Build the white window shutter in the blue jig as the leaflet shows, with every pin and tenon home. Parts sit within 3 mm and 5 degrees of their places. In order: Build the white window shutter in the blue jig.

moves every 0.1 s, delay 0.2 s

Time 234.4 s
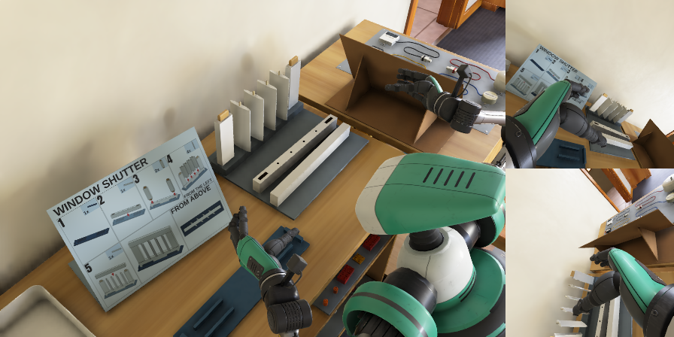C546 R589706528412511547548523584096t515488623i521606624m504606625r487607622l472604602e681739516 L502713418532522592593513465096t515512623i521394624m504394625r487393622l472396602e513786332

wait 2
R498501499499498500500
R494504498497496500500
R490507496494494501500
R486509494491491502500
R483511491488488502500e500503501
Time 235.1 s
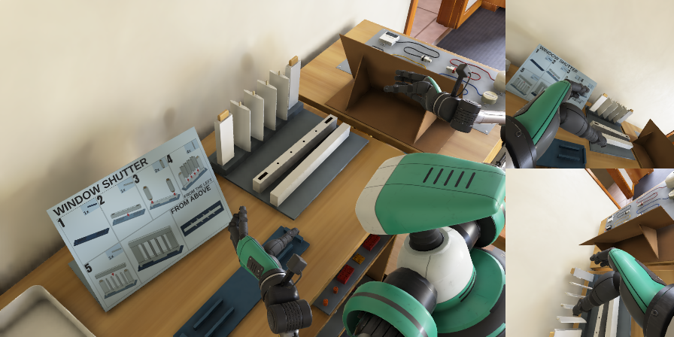C546 R587707527411512544545526585096t515488623i521606624m504606625r487607622l472604602e681740517 L502713418532522592593513465096t515512623i521394624m504394625r487393622l472396602e513786332

R480512487486485503500e500504501
R478512483483483505500e500507503
R477512478480481506500e498508504
R476511473477479507500e498510505
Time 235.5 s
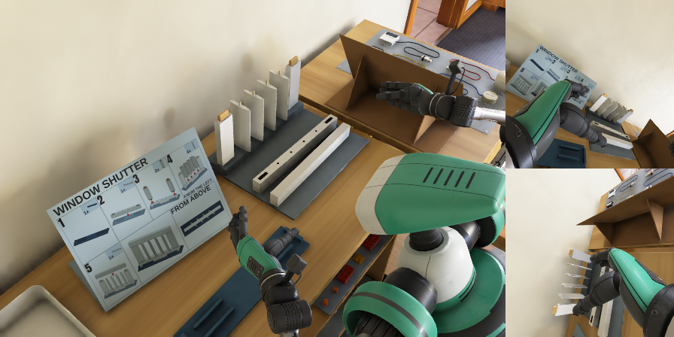C546 R580712523405515528531540586096t515488623i521606624m504606625r487607622l472604602e680740517 L502713418532522592593513465096t515512623i521394624m504394625r487393622l472396602e513786332

R477507468473478509500e497510505
R479500464469477511500e496511506
R482492462466476513500e496512506
R486483461462476514500
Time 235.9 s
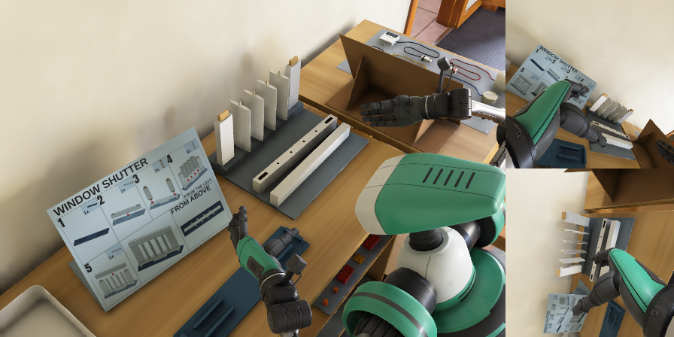C546 R569716509401506492499572569096t515488623i521606624m504606625r487607622l472604602e680744519 L502713418532522592593513465096t515512623i521394624m504394625r487393622l472396602e513786332

R490473463458477515500
R495464469454478516500
R500455479451480517500
R504448492447481517500
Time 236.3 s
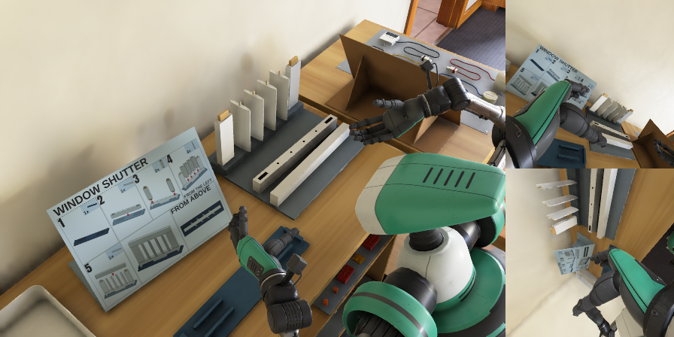C546 R563707492410474466467593515096t515488623i521606624m504606625r487607622l472604602e678747521 L502713418532522592593513465096t515512623i521394624m504394625r487393622l472396602e513786332

R506444507444483516500
R508444523442485515500e492512506
R511445537443487515500e488514509 Le501500501
R512450547445490515500e486514510 Le499500501
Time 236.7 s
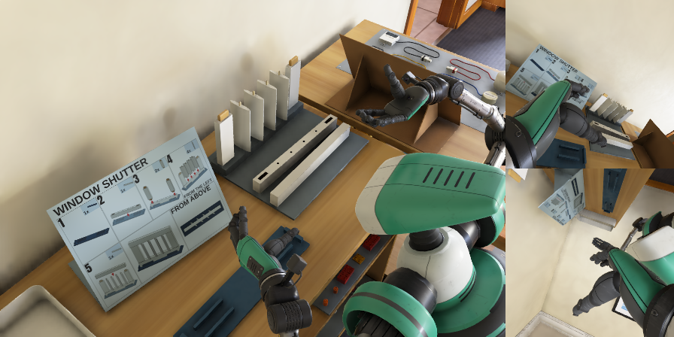C546 R566684490428433483454565440096t515488623i521606624m504606625r487607622l472604602e676752524 L502713418532522592593513465096t515512623i521394624m504394625r487393622l472396602e513786332

R509461557446492512500e486511510
R502475565445494508500 L500499500
R495491568445495503500
R488508566446495498500e486505508
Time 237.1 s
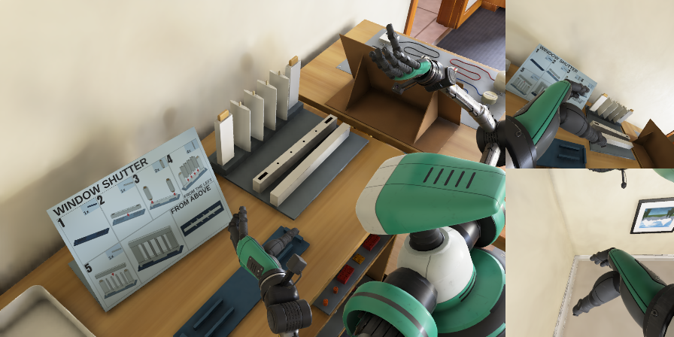C546 R570664512440427532460494409096t515488623i521606624m504606625r487607622l472604602e672756527 L502713418532522592593513465096t515512623i521394624m504394625r487393622l472396602e513786333

R481524559448495493500e483507509
R474539549450495488500
R471549536453495484500
R472556522456494481500
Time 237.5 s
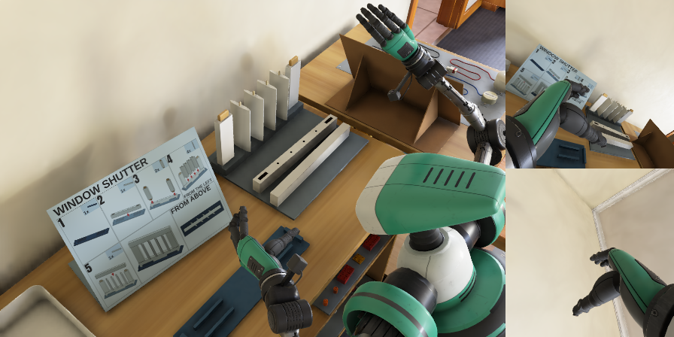C546 R565668537434463566464439430096t515488623i521606624m504606625r487607622l472604602e666758530 L502713418532522592593513465096t515512623i521394624m504394625r487393622l472396602e512786333

R473561508460492478500
R477563496463491476500e488499505
R487568495460494475500e495496502
R501572501456501475500e503495499
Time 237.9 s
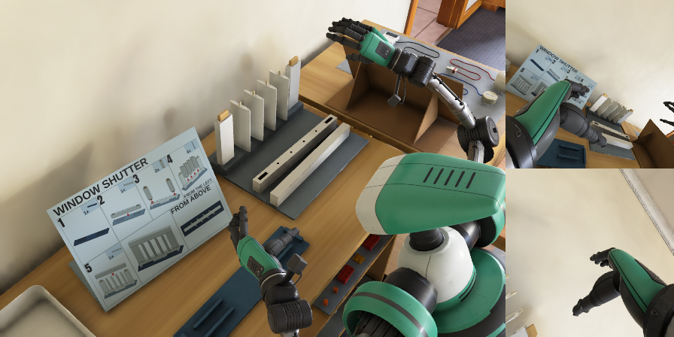C546 R551696547427532560445420476096t515488623i521606624m504606625r487607622l472604602e660759533 L502713418532522592593513465096t515512623i521394624m504394625r487393622l472396602e513786333

R513571503455506476500e510494496
R520565500458509477500e510496496
R524555496462510479500e507498497
R525547493466511480500e505498498
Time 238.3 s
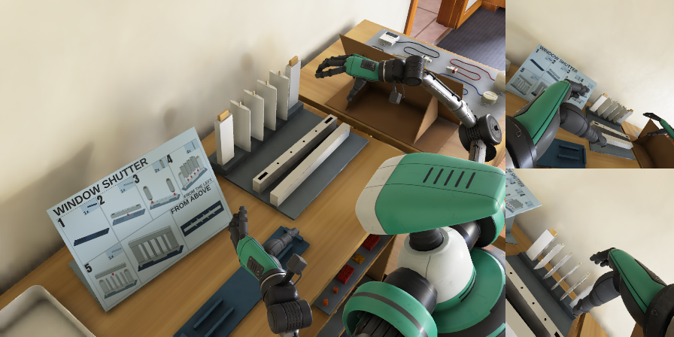C546 R552727546448582524421443521096t515488623i521606624m504606625r487607622l472604602e661757532 L502713418532522592593513465096t515512623i521394624m504394625r487393622l472396602e513786333

R525539492471511481500e505497498
R525530493475511483500e506497497
R524525494479510486500
R520520496483509488500
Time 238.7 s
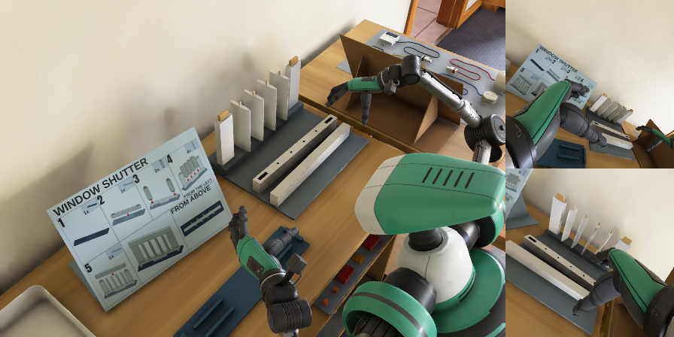C546 R562745543471595491415479549096t515488623i521606624m504606625r487607622l472604602e665756531 L502713418532522592593513465096t515512623i521394624m504394625r487393622l472396602e512786333

R515514497488507491500
R510509497492505493500
R506504498495503496500
R503501499
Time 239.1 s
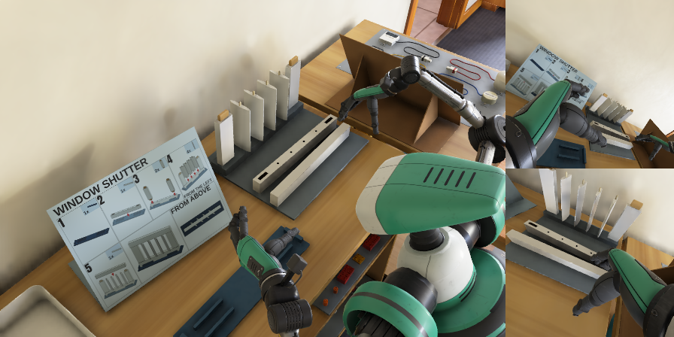C546 R571755540486594468422509562096t515488623i521606624m504606625r487607622l472604602e667756529 L502713418532522592593513465096t515512623i521394624m504394625r487393622l472396602e513786333

hold
hold
hold
R500497500 L501498499
R501492499501500500500e501494499 L502492498e501494500
